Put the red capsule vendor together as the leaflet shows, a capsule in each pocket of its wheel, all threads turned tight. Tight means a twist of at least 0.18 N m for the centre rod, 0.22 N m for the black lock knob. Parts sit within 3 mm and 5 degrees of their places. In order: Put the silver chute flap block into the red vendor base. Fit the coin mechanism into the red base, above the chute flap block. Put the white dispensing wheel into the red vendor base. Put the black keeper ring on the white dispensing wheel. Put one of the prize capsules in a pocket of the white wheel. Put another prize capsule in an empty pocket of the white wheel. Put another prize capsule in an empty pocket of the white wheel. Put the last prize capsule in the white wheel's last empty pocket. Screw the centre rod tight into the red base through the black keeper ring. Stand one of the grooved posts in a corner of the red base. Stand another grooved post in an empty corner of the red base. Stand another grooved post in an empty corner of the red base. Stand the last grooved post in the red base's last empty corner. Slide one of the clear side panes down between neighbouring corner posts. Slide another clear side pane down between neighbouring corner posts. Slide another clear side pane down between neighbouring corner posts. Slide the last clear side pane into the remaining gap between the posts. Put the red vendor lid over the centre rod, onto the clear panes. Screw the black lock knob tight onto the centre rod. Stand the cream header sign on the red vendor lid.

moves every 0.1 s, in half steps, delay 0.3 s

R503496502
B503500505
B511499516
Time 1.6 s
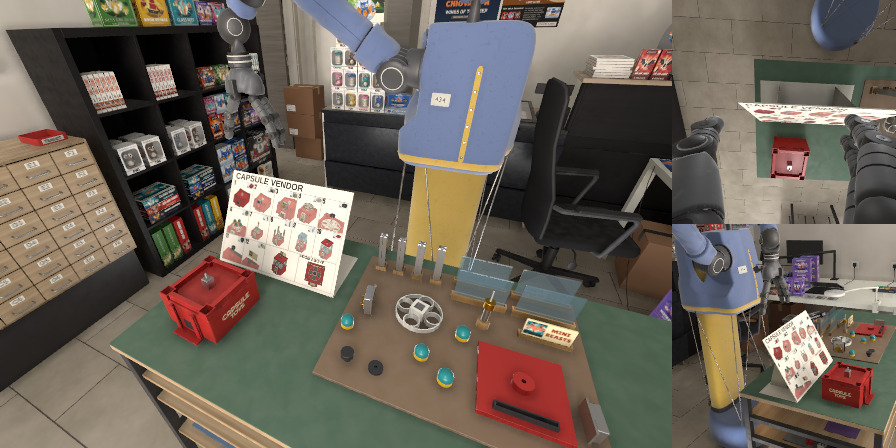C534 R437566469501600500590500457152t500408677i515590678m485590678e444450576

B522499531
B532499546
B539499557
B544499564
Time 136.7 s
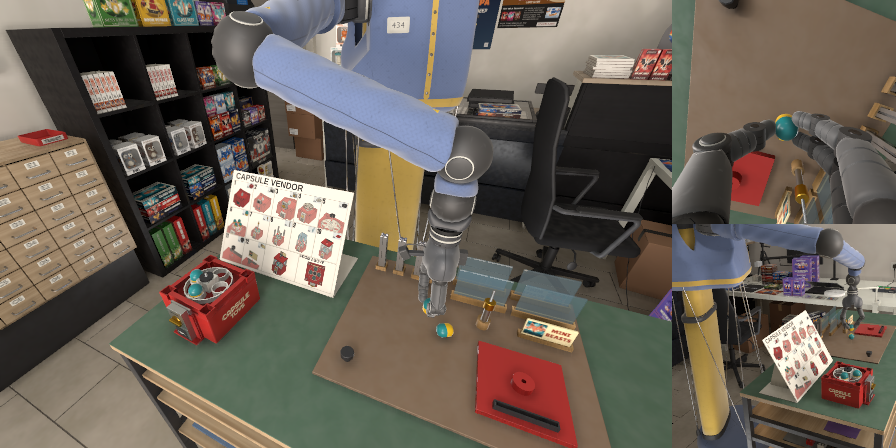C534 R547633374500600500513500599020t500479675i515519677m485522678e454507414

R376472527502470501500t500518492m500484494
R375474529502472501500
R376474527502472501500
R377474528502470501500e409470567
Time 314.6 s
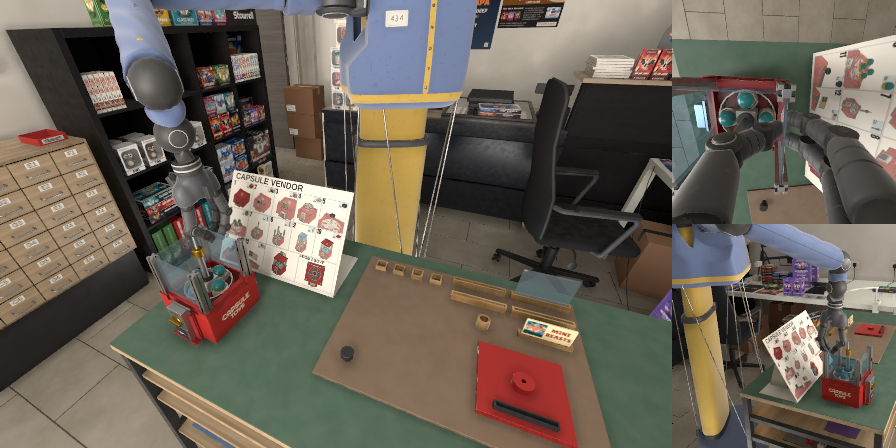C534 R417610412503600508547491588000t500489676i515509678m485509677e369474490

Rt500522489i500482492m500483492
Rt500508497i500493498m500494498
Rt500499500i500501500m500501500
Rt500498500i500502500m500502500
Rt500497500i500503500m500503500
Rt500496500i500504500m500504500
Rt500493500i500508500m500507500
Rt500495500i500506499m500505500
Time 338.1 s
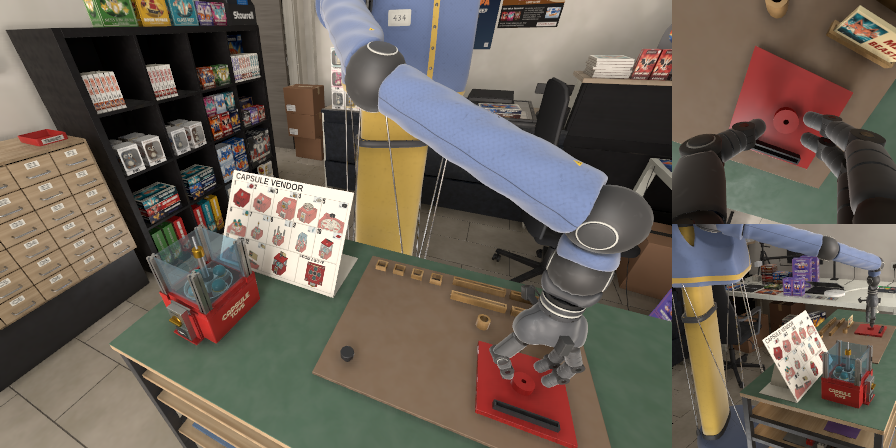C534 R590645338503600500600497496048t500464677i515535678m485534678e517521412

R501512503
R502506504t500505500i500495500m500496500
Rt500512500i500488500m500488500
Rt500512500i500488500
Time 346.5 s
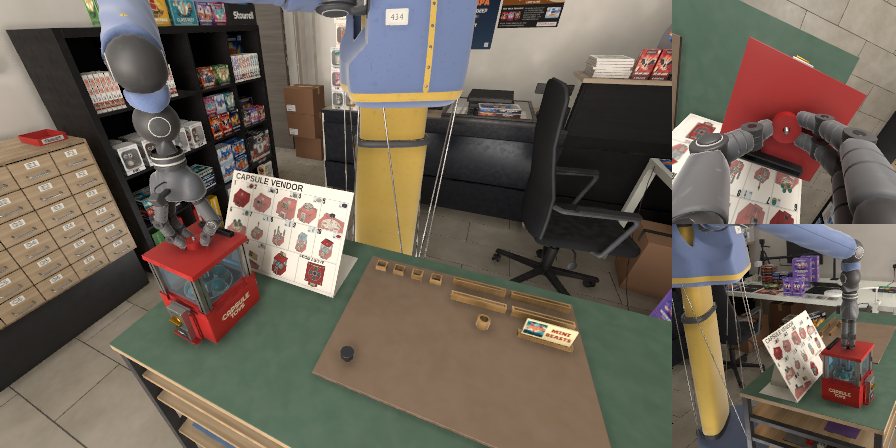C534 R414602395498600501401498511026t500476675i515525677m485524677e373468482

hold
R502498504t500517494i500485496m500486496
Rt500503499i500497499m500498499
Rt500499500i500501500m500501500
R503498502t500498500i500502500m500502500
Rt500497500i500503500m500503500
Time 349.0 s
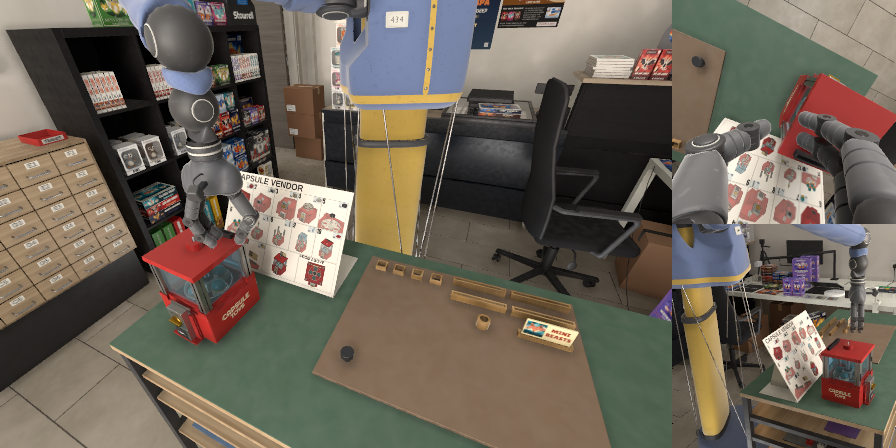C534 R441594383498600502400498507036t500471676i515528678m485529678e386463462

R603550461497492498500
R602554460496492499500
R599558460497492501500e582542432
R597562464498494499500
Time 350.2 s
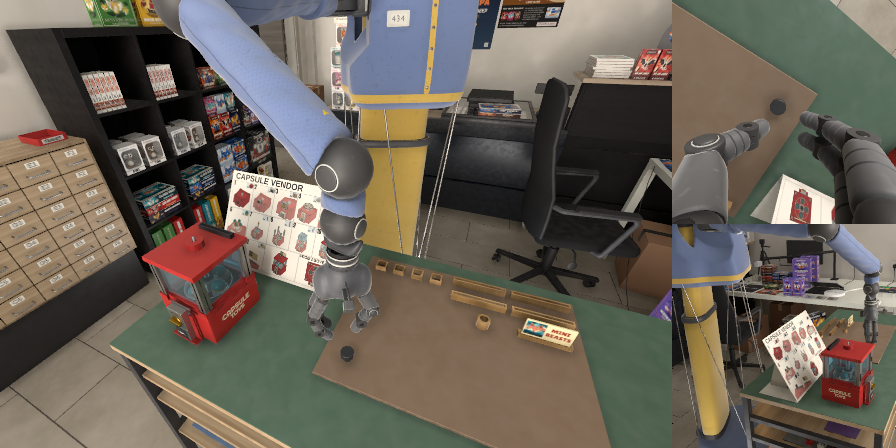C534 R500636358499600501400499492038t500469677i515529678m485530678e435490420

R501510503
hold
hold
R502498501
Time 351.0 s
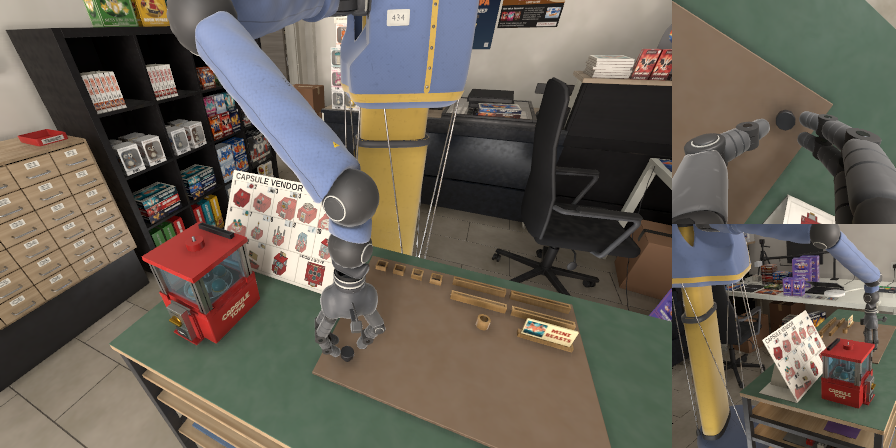C534 R503646356499600500400499491038t500469677i515529678m485530678e440495418

hold
hold
R501496503
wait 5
R503514502
R503530502
R503532502
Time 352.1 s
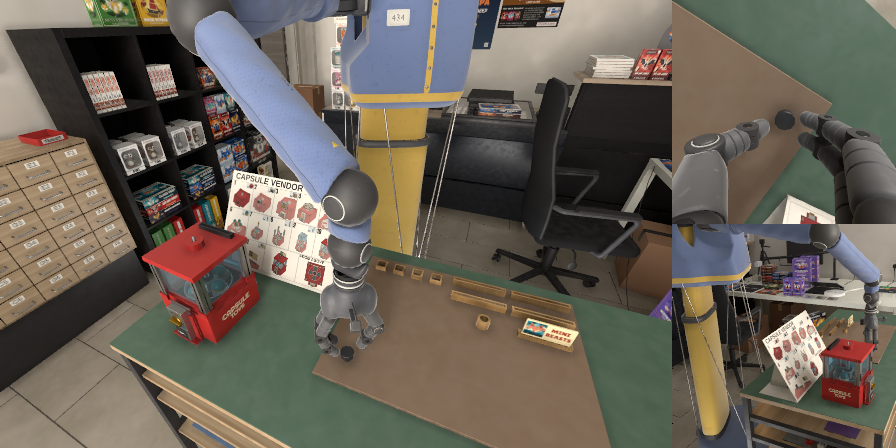C534 R502646356499600500400499491038t500469677i515529678m485530678e439495418

R502522501
R501512503
R501504503t500504500i500496500m500495500
Rt500511500i500489500m500489500
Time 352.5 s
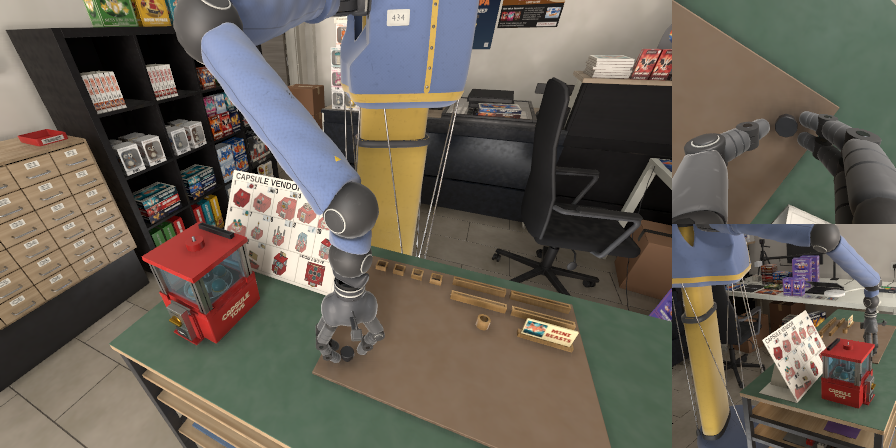C534 R503652356499600500400499491038t500469677i515529678m485530678e441499418

Rt500508498i500495499m500494498
Rt500502500i500498500m500497499
Rt500504499i500497499m500496499
Rt500514495i500488497m500488497
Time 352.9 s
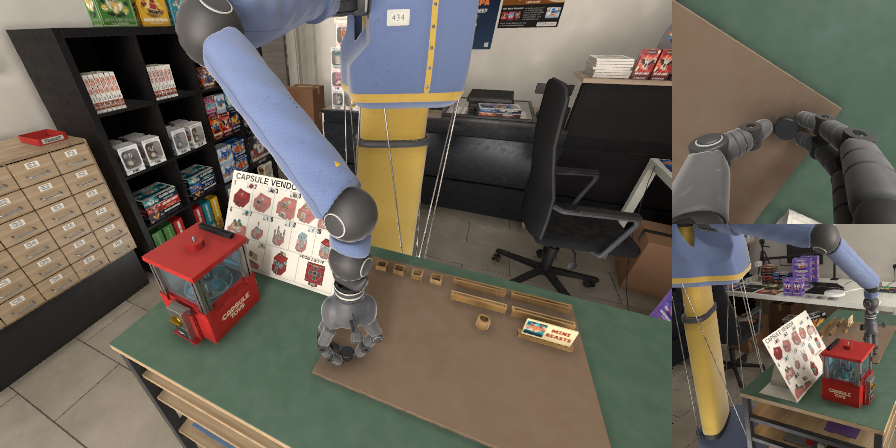C534 R503654356499600500400499491026t500476677i515524678m485524679e442500418

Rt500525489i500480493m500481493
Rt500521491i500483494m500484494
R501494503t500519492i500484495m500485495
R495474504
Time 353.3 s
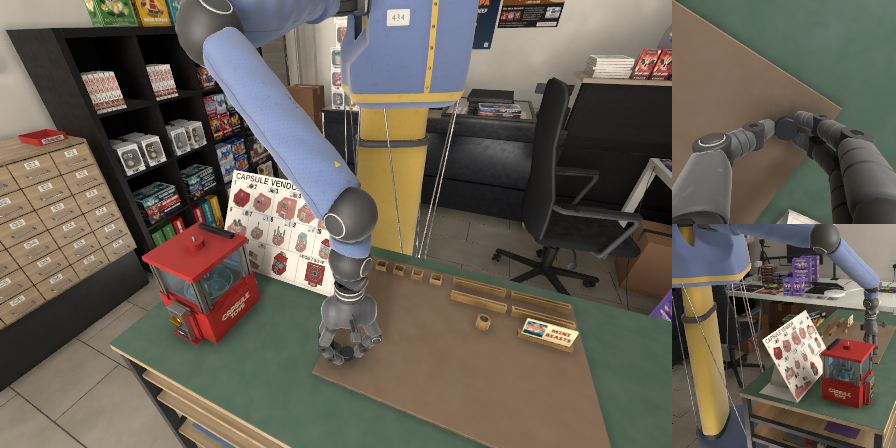C534 R503654356499600500400499491022t500478676i515522678m485521678e442500418

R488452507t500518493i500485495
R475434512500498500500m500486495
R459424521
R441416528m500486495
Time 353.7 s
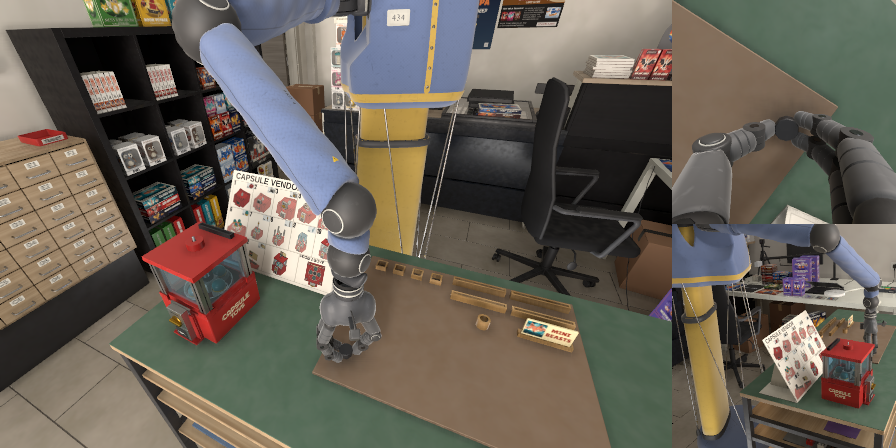C534 R502650357499600499400499491020t500479675i515522678m485520677e441499418

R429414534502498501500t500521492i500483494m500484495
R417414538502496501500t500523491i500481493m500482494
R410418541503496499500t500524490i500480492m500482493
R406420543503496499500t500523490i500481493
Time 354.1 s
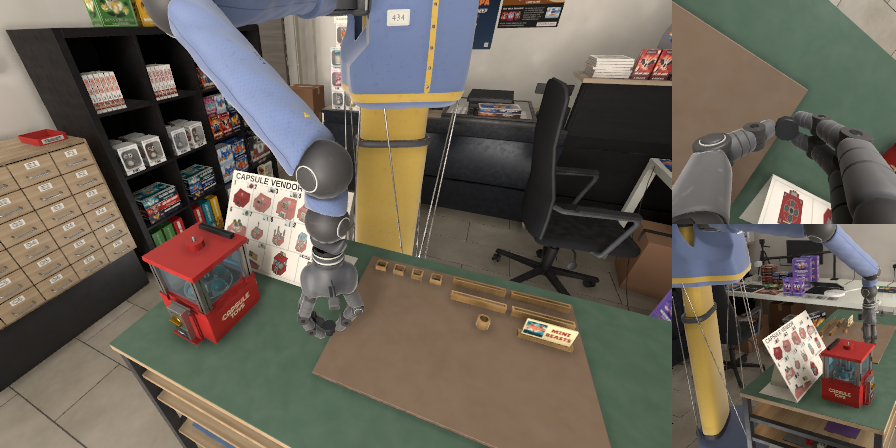C534 R491634361499600499400499490020t500479675i515522678m485520677e428488423

R404422542t500521491i500482493m500483494e423448564
R403426543502498501500e429450566
R403426543502496501500
R402426542502496501500t500520492i500483494m500484494
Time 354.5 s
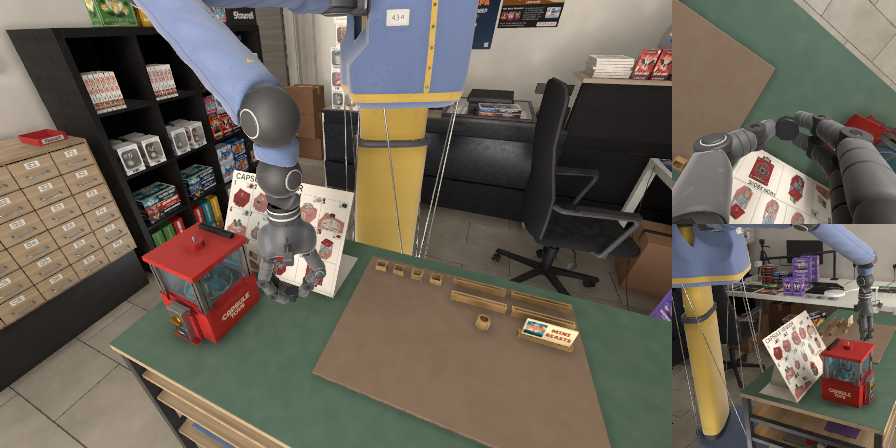C534 R471616370500600499401499487020t500479676i515522678m485520678e409475436

R401428544503496502500
R399428546503496499500
R399432546503496499500e444476583
R402446545t500519492i500484494m500485494e453480577
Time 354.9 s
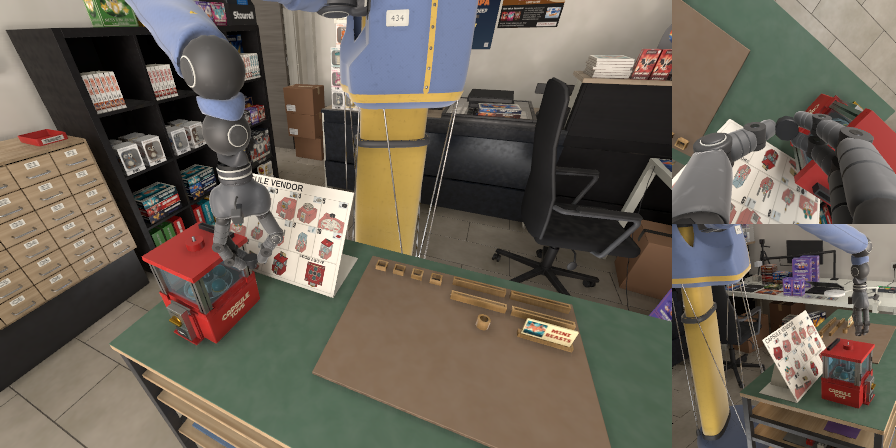C534 R449601379499600498401499485020t500479676i515522678m485520678e392465454

R410458541502498501500
R422480534
R438498528
R461514519t500517493i500485494m500487495
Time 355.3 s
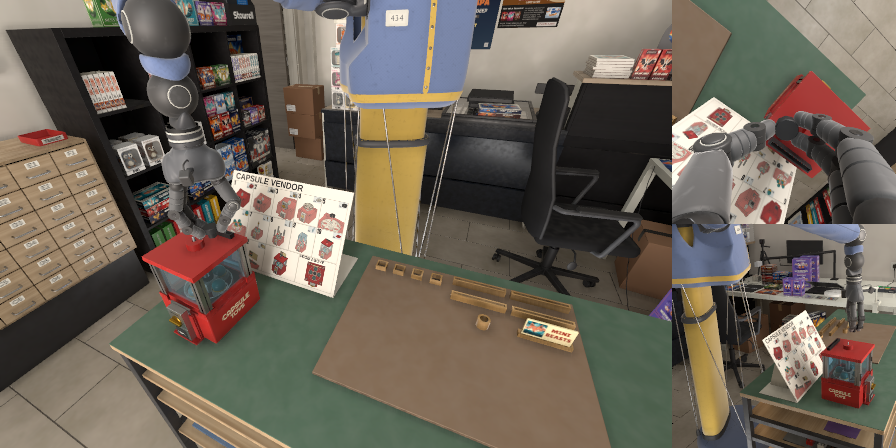C534 R427588389500600499402500482020t500479676i515522678m485520678e378459474

R481520511501500503500t500513495i500488496m500490497
R494516506
R501510503
R502504504
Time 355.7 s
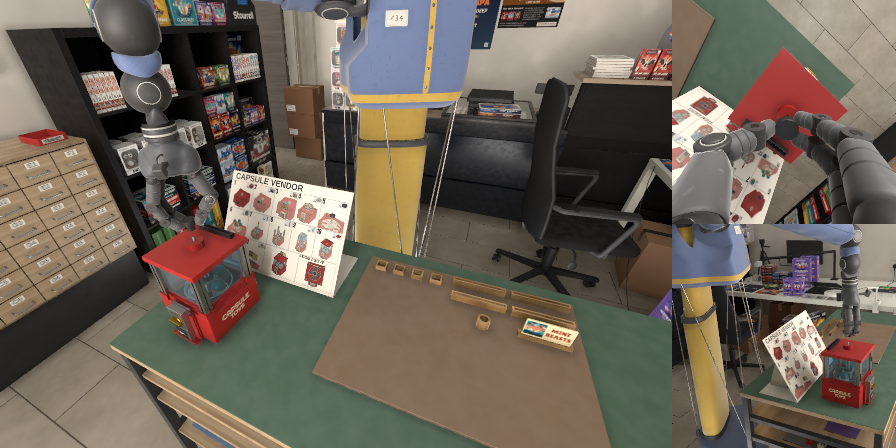C534 R415589394500600499402500482020t500479676i515522678m485520678e372461485

R502500504
hold
hold
hold
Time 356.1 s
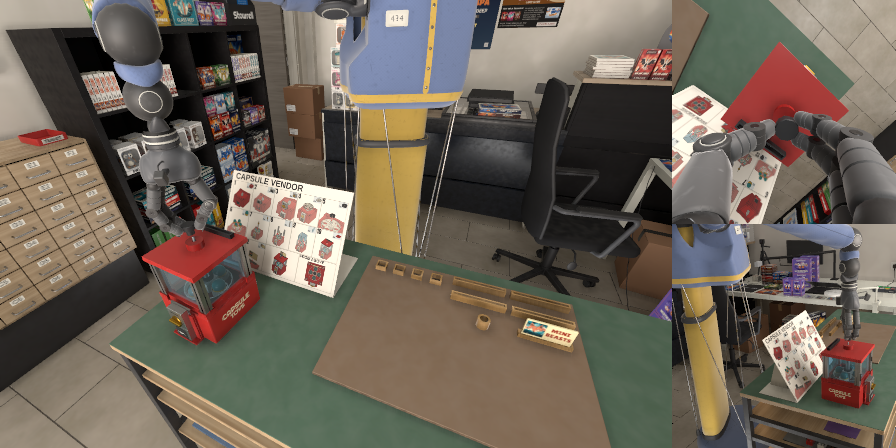C534 R414592395499600500402499482020t500479676i515522678m485521678e372462485

hold
hold
R506496502
hold
R503496502
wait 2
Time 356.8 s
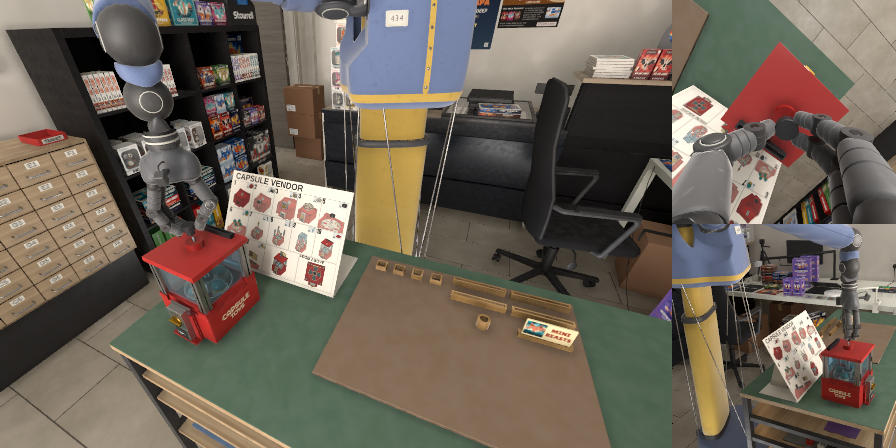C534 R414592394499600500402499482020t500479676i515522678m485521678e372463485

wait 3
R503498502502500501500
R503504502504500505500
R505508503504500505500
R502508504
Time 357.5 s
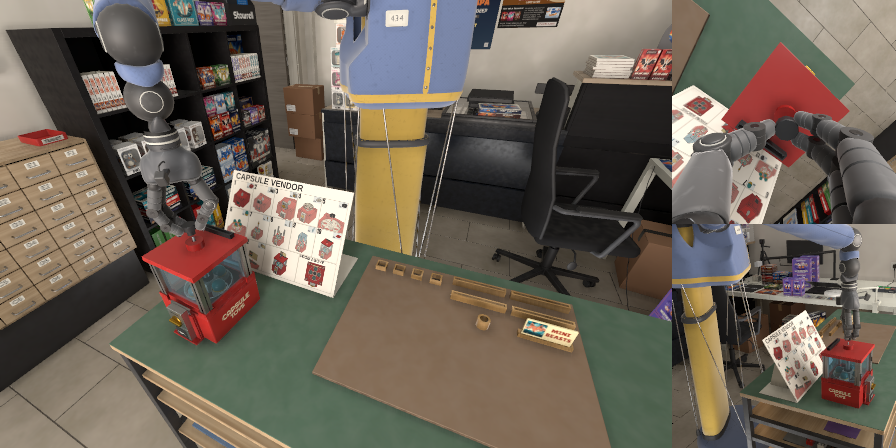C534 R414592394499600500402499482020t500479676i515522678m485521678e372463485

R501506503
R502506504
R503508502
hold
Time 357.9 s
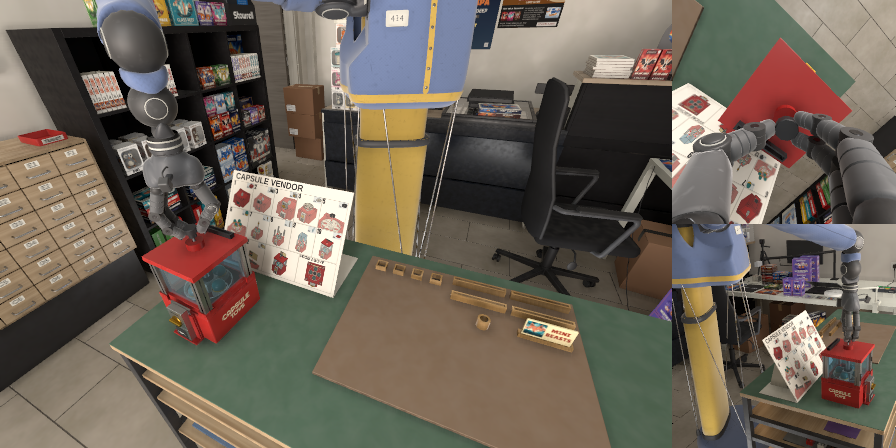C534 R414594395497600502402497482020t500479676i515522678m485521678e374463482

R503500502
R503496502t500515495i500486495m500488496
Rt500513495i500488495m500489496
hold
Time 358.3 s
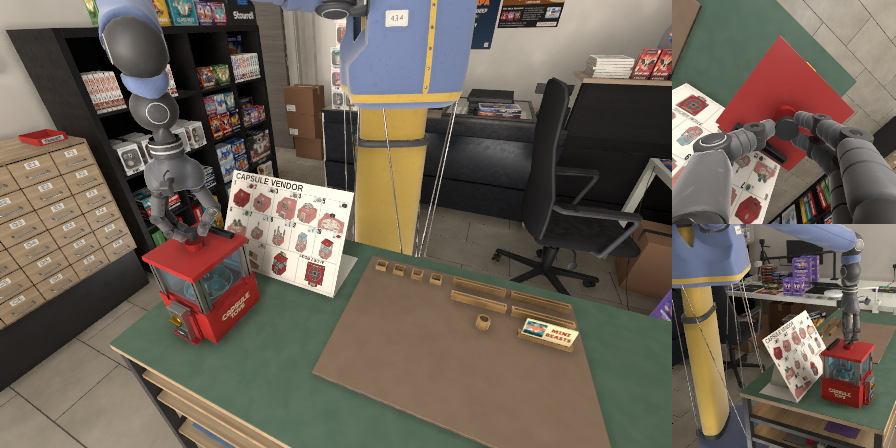C534 R414596395497600502402497482020t500479676i515522678m485521678e374463481

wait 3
R502496501500524500500
R503496499500550500500
R503496499502574501500
R503496499502590501500t500516494i500485495m500487496e503510492
R503496499500596500500t500518493i500484495m500486495
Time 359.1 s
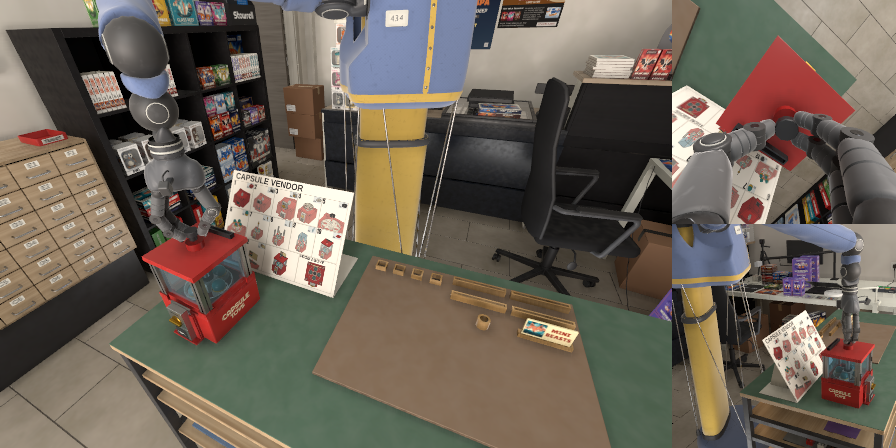C534 R414596395497600502401497489020t500478676i515522677m485521678e374464482

R501496498500598500500
R500496500500598500500i500484494e501512498
R500496500502598501500t500517493
R499496502502598501500i500485494
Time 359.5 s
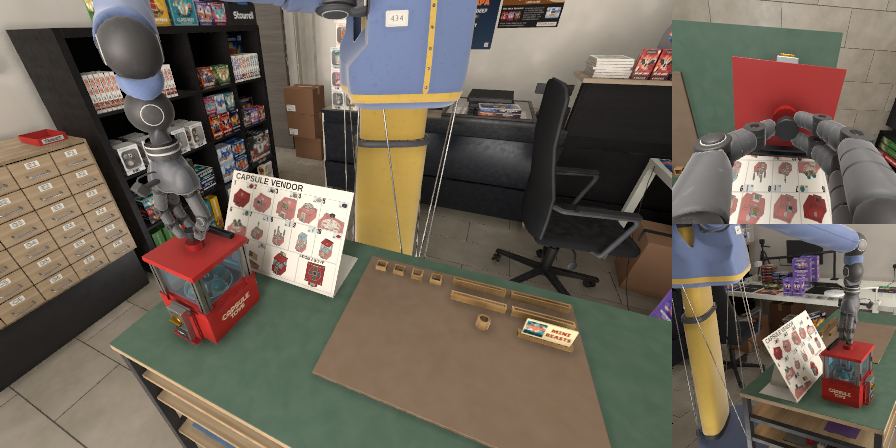C534 R414596394499600505414497550020t500479676i515522677m485521678e374466481

R499496502500598500500
R499496502500598500500e491512513
R499496504500596500500t500516494i500485495m500487496
R501496503502594501500
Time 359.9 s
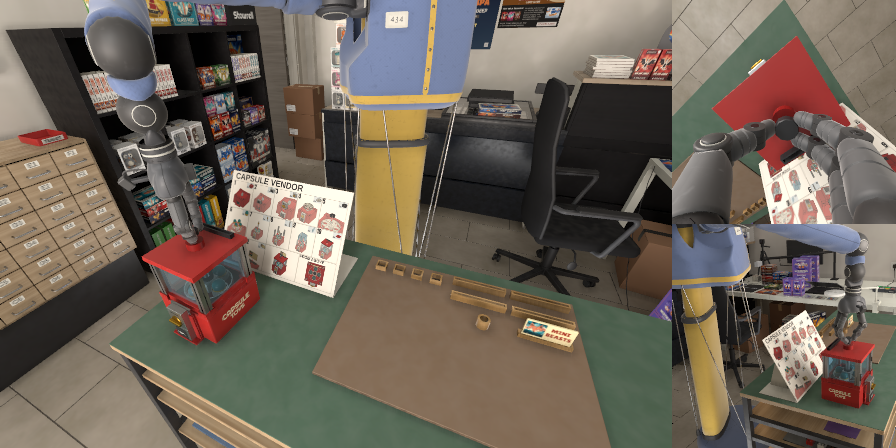C534 R414596394502600505471496596020t500479676i515522677m485521678e373469482

R499496504502594501500
R499496504500594500500e496510514
R501496506500594500500i500486495
R501496506500592500500t500515494m500488495
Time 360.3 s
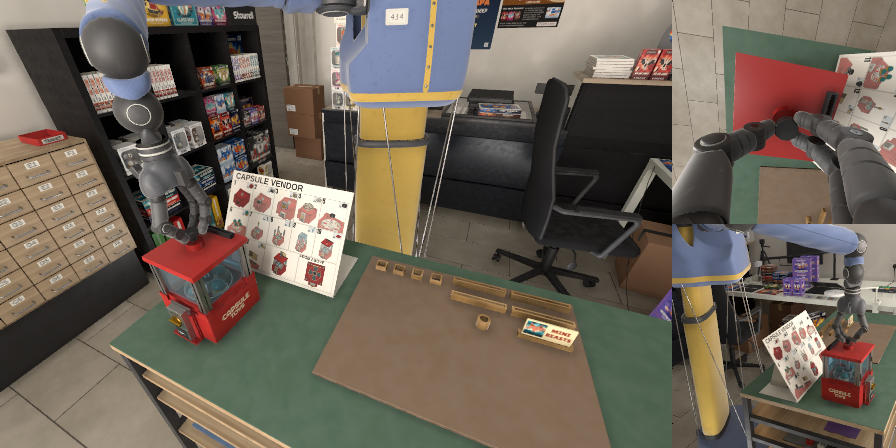C534 R413596394505600503543495590020t500479676i515522677m485520678e371472486

R501496506500592500500
R501496506503594499500e496506507
R504496505503594499500
R504496505500594500500
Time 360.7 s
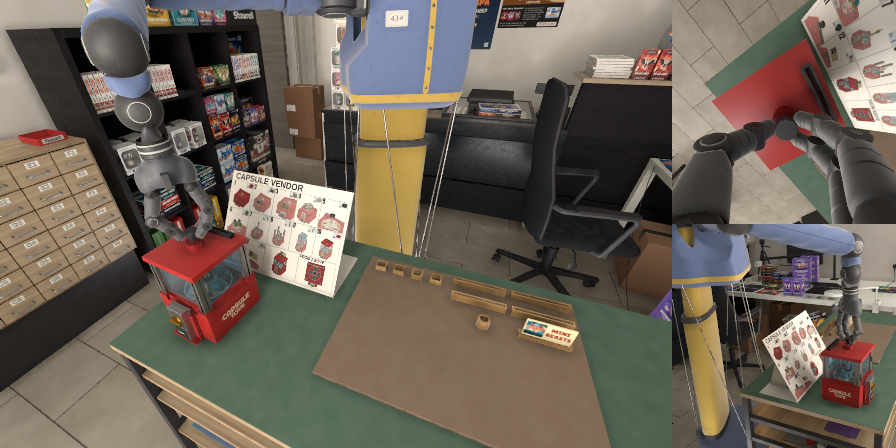C534 R413596394505600499592495540020t500479676i515522677m485520678e369474490

R504496505500592500500
R504496505500590500500t500516494i500485495m500487496e499506502
R505496503500590500500
R505496503500590500500
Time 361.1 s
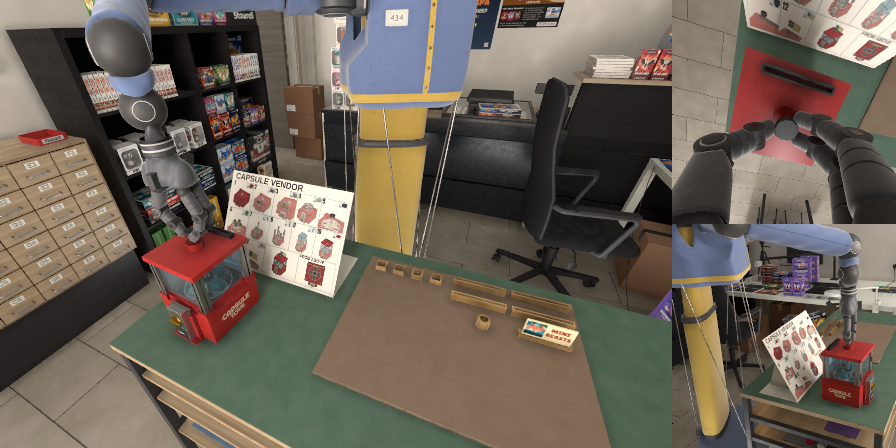C534 R413596395504600497595495469020t500479676i515522677m485521678e368476492

R505496503500590500500e501506496
R505496503500590500500
R505496503500590500500
R506496502500590500500e504504491
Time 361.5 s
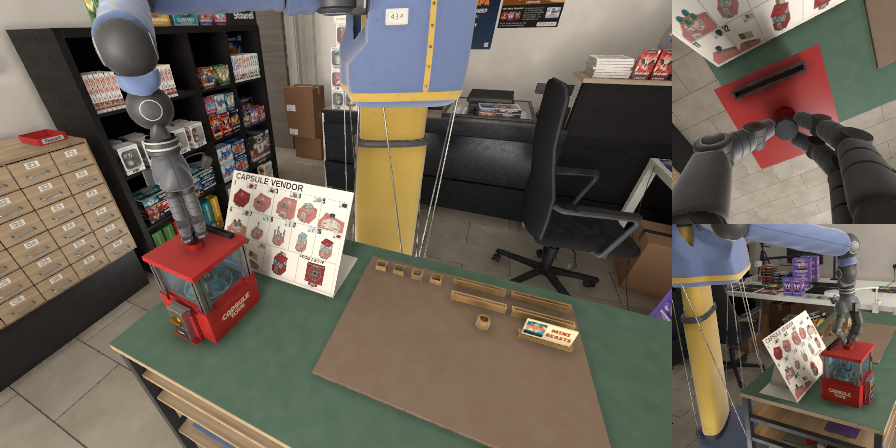C534 R413596395501600496554496416020t500478676i515522678m485520678e368477492

R506496502500590500500t500515494i500487495m500489496
R506496502500586500500
R504496501500572500500
R503496502500552500500t500510497i500491497m500493498
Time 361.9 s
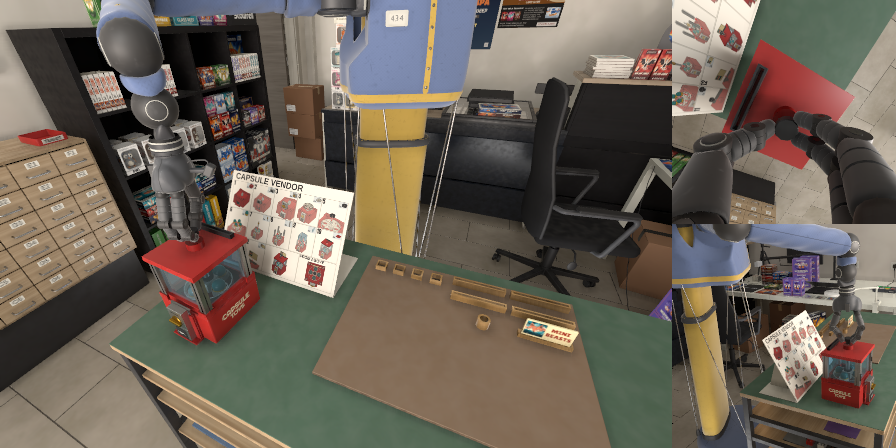C534 R414596395498600497488496401020t500478676i515522678m485520678e369478490

R503496502500520500500t500502499i500498499m500498499
R503496502500488500500t500499500i500501500m500501500e501496496
R501496503500462500500t500498500i500502500m500502500
R501496503499442497500t500497500i500503500m500504500
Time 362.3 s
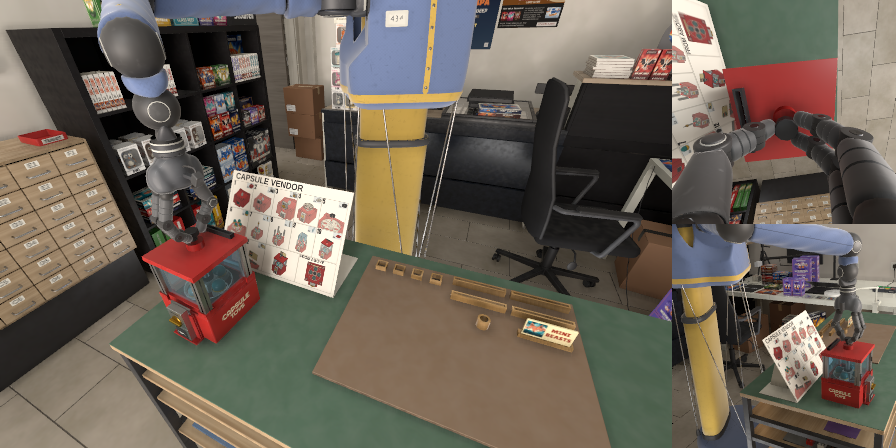C534 R414596395497600499438497421020t500478676i515522678m485520678e370479489

R501498503499424497500t500497500i500503500
R499498502500414500500e499494509
R499496502500410500500i500501500m500502500
R500496500501408498500t500499500
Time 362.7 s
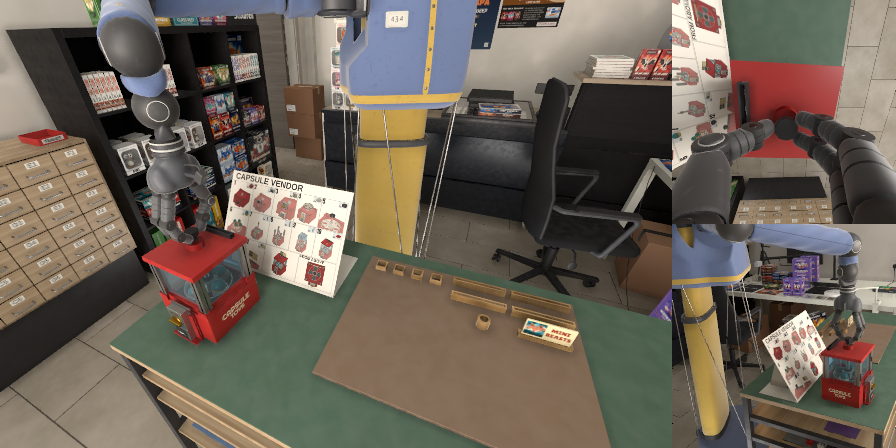C534 R414596395498600498459497409026t500475676i515524678m485523678e369479489

R501498503501408498500t500499500e498496499
R502496501501408498500t500499500
R501494498501408498500
R502496501500408500500e502494489
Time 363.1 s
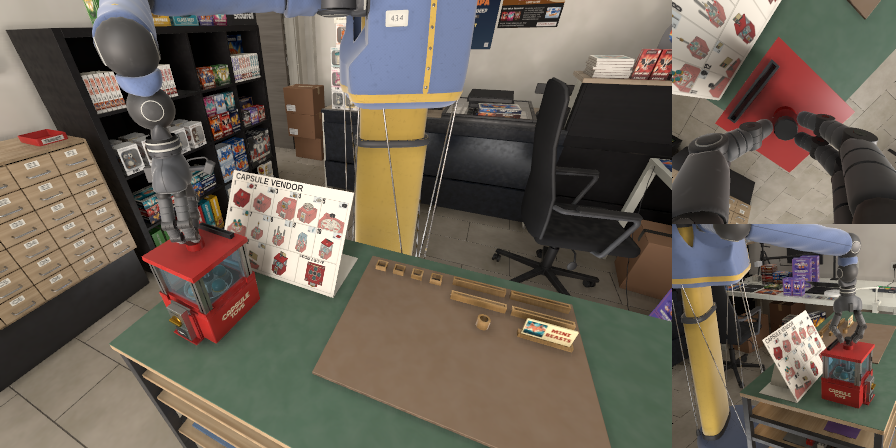C534 R413596395501600498526498403030t500473676i515526678m485526678e369478491

R502496501499408502500
R503498499499408502500
R502500501500408500500e504496491
R502496501500408500500
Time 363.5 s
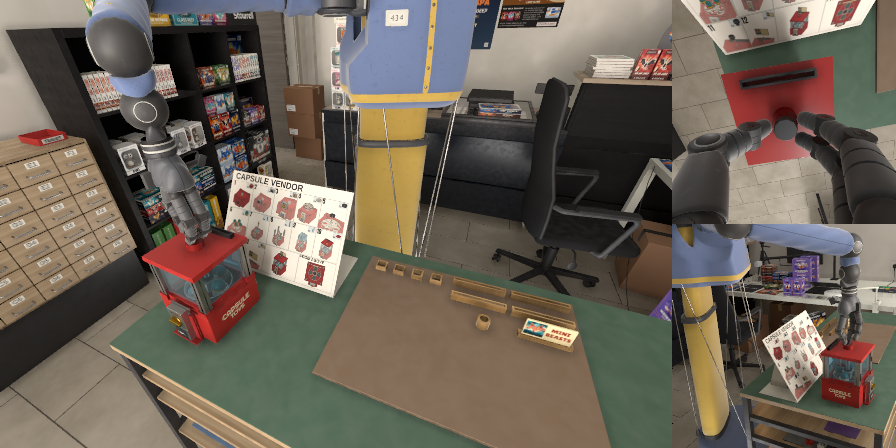C534 R413596395503600499582497443031t500472676i515526678m485526678e369476490

R503494499500406500500
R503494499500406500500e503490488
R504496501498406499500
R507496500497406501500
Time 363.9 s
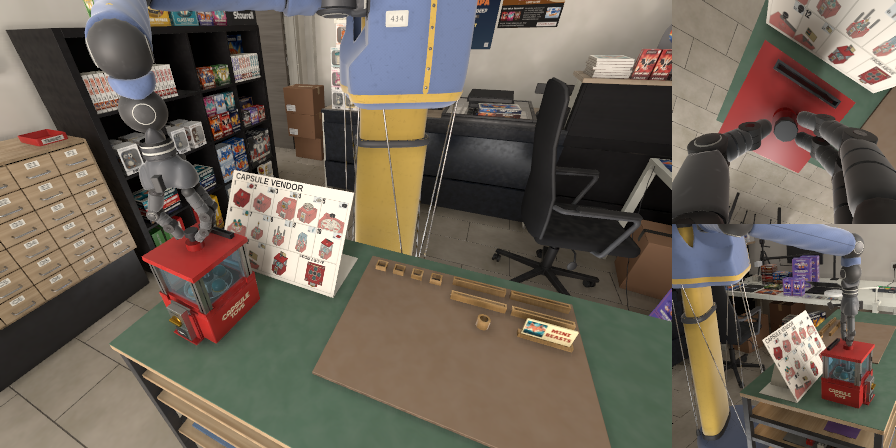C534 R413596394503600501599497511031t500472676i515526678m485526678e370475488

R506498502499404502500e506490487
R504496501500404500500
R504494501500404500500
R505496503498404499500e506494492
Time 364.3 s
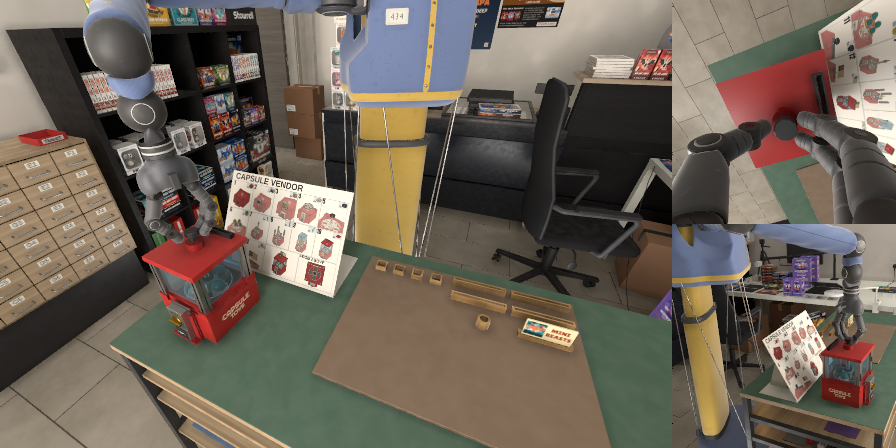C534 R413596394502600502567497574031t500472676i515526678m485526678e371473486

R505498503498404499500
R505496503497404501500
R504496505499404502500e504490493
R504496505500404500500
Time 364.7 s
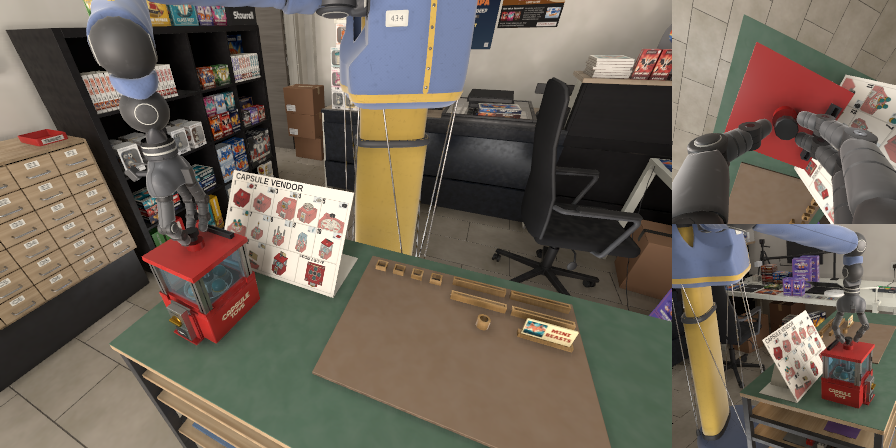C534 R414596394501600503500497600031t500472676i515526678m485526678e372470484

R505496503500402500500
R502496504500402500500e501490496
R502498504498404499500
R504498505498406499500
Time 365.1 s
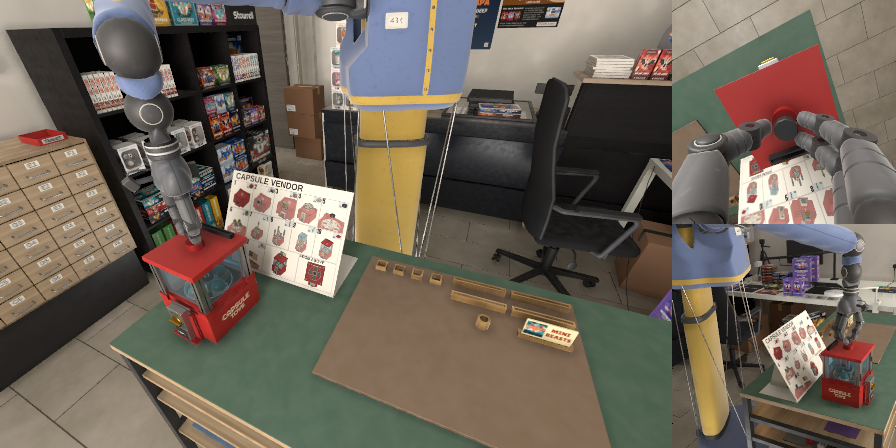C534 R414596394500600502432498574031t500472676i515526678m485526678e372468484

R503500507499416502500e503494499
R503494502497428501500t500503500i500497500m500496500
R501494503500450500500t500505500i500496500m500495500
R501494503500470500500i500496500m500495500
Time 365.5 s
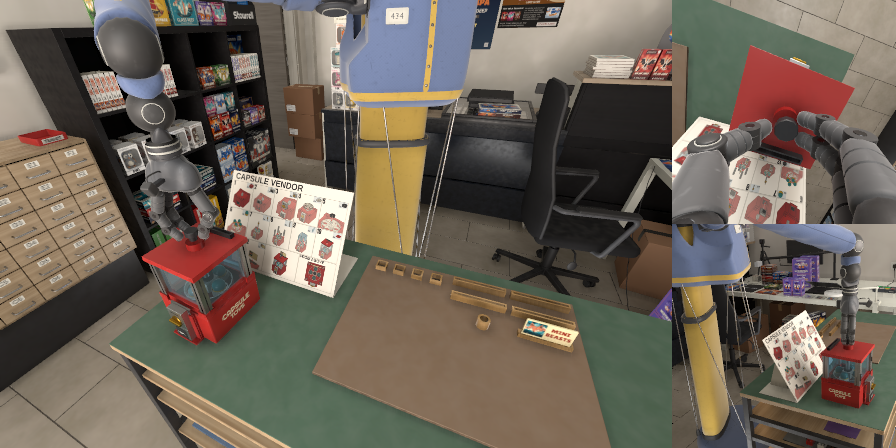C534 R414596395499600501400499509031t500472676i515526678m485526678e372466484

R503496502500486500500t500505500i500496500m500495500
R502496504500496500500t500504499i500498499m500497499
Rt500514495i500490497m500489496
Rt500523490i500483494m500482493
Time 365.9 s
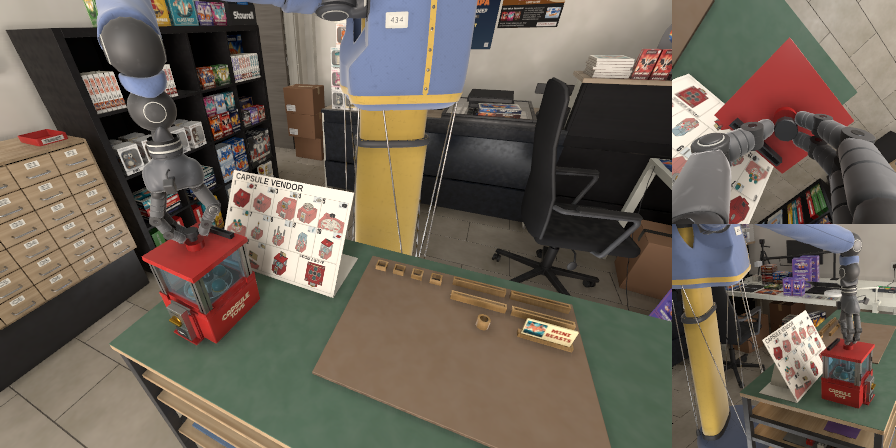C534 R414596395499600500405499469025t500476677i515523678m485523678e372464484

Rt500522490
Rt500521491
Rt500516494i500488496m500486495
Rt500513495i500490497m500489496
R501494503
Rt500513495
hold
Rt500516494i500488496m500487496
R502496504500510500500t500519492i500486495m500485494
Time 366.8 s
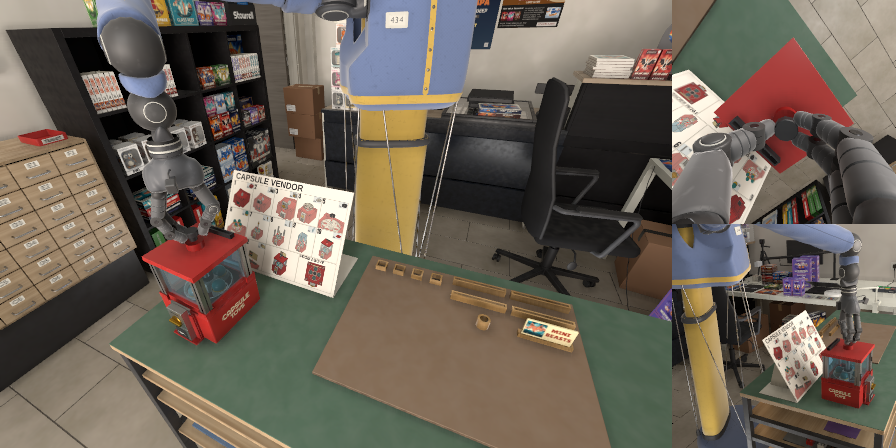C534 R414596395499600500406499467021t500478676i515521678m485521678e372465485

R502496504500532500500m500485495
R502494501500556500500t500518493e502506494
R502494501500578500500
R502496501502590501500
R502494501502594501500e503510492
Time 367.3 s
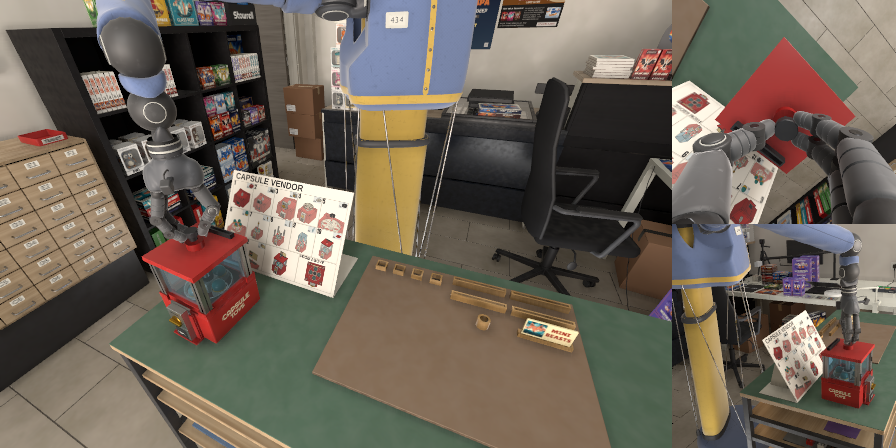C534 R414596395499600500401499483021t500478676i515521678m485521678e372465485

R502494501500596500500
R501494503500596500500
R501494503502598501500i500488496m500486495e499510497
R501494503502598501500
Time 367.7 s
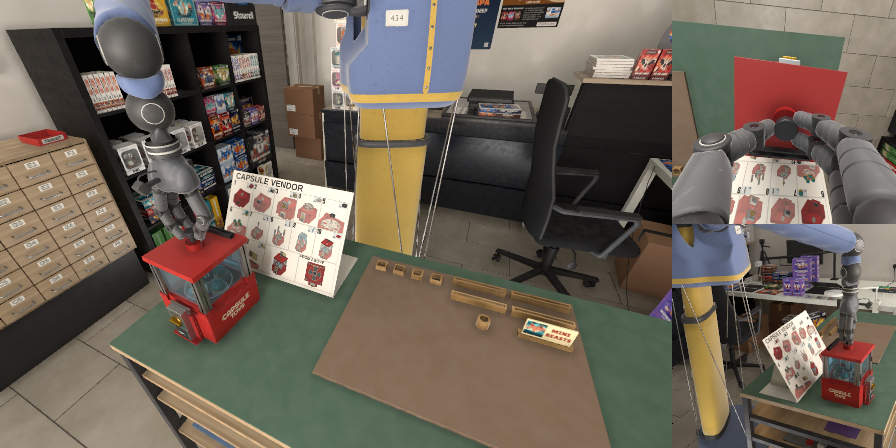C534 R414596394499600501412499548021t500478676i515521677m485521678e372467484

R501494503502598501500
R501494503500598500500t500517493m500487495e499510502
R501494503500598500500
R499494504502598501500
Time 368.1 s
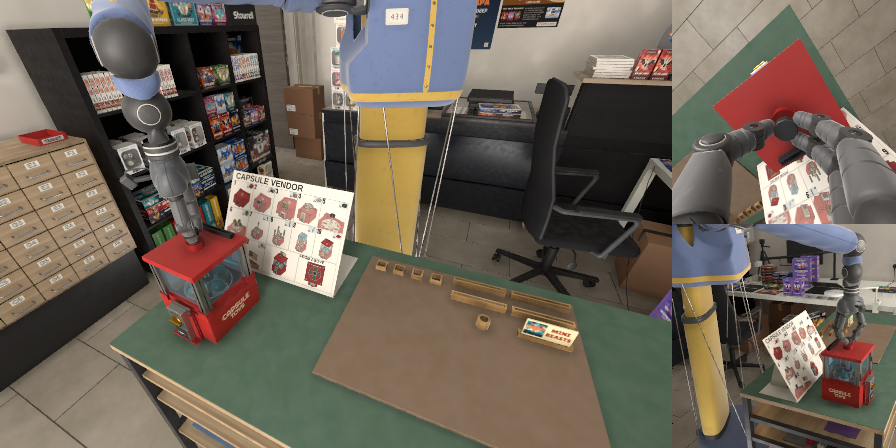C534 R414596394500600502468498595021t500478676i515521678m485521678e372469484

R499494504502596501500
R499494504502594501500e498506503
R499494504502594501500
R501494506500594500500
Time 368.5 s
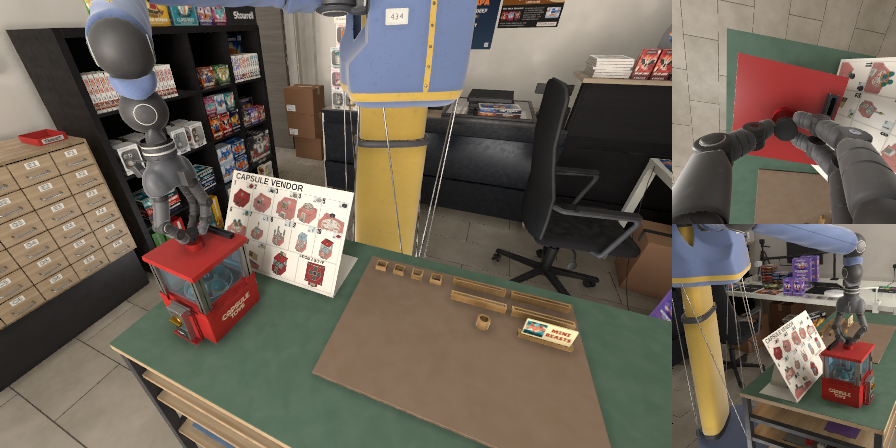C534 R413596394502600502541497591021t500478676i515521678m485521678e371471485

R501494506500594500500
R501494506502594501500e499508502
R501494506502592501500
R502494504500592500500
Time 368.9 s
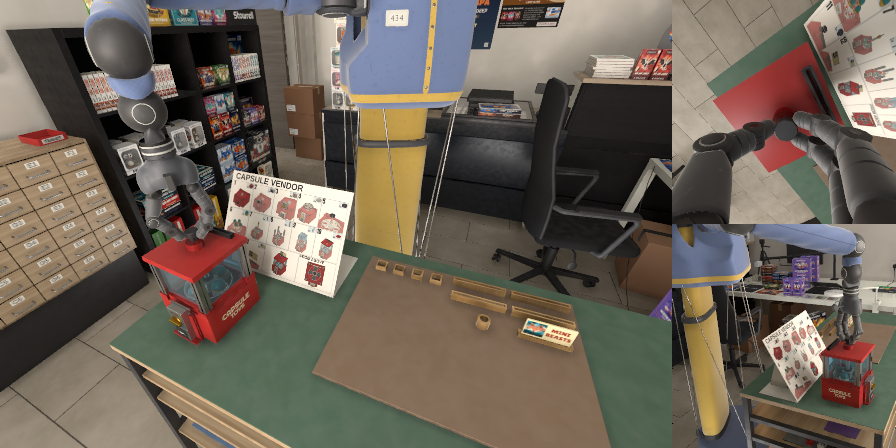C534 R413596394503600501591497541021t500478676i515521678m485521678e370473487

R501494506500594500500
R501494506500594500500
R504494505500594500500
R504494505502594501500e501496498
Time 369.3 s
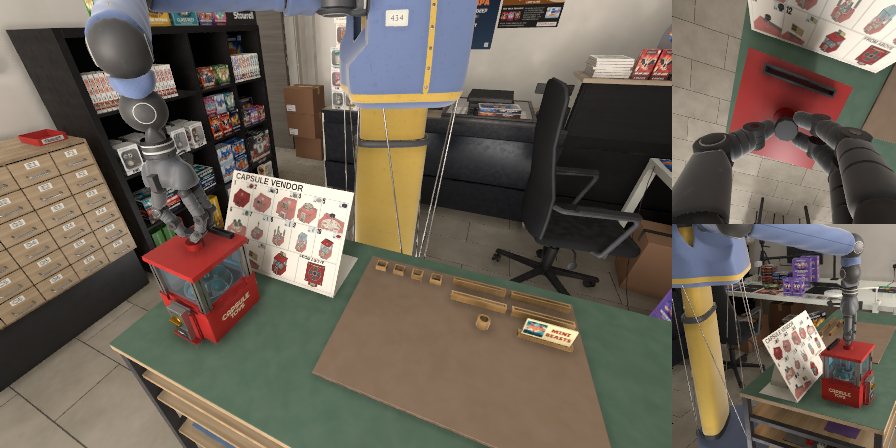C534 R413596395503600500596497472021t500478676i515521678m485521678e370476489

R504494505502594501500
R503494502500592500500
R503494502500592500500
R503494502500594500500e501506496
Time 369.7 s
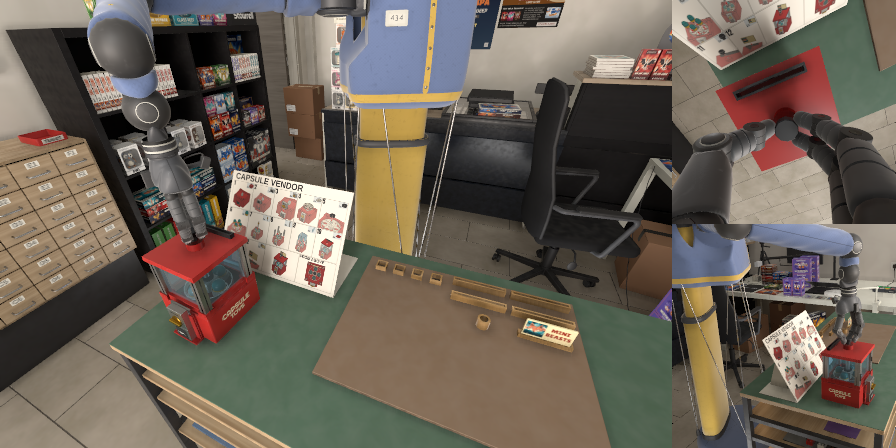C534 R413596395502600499553498415021t500478676i515521678m485521678e369477490

R503494502502594501500
R503494502502592501500
R503494502500580500500e501504496
R503494502500562500500t500515495i500489496m500488496
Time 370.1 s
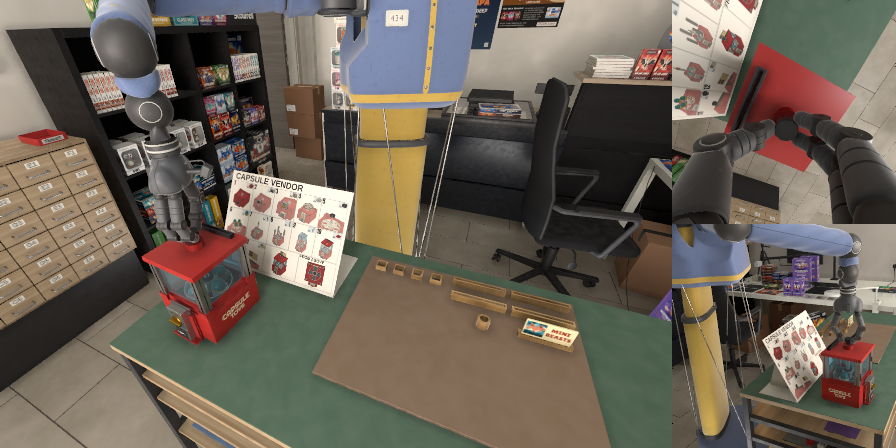C534 R414596395501600499485499401021t500478676i515521678m485521678e369478490

R501494503500532500500t500506498i500495499m500495499
R501496503500500500500t500499500i500501500m500501500
R499496504500470500500t500498500i500502500m500502500
R499496504500448500500t500497500i500503500m500503500
